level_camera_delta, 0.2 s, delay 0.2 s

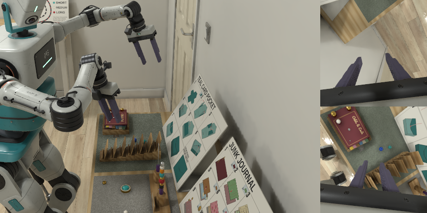R -165 733 1242, 26 96 13, 84 -16 -52, 35. L -25 636 1627, 34 94 7, -89 30 34, 70. Base. Camera 865, 1 48 88, 100 -2 0

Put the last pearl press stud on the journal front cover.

R522514396507546496500 L500500500500500500500 B500500500
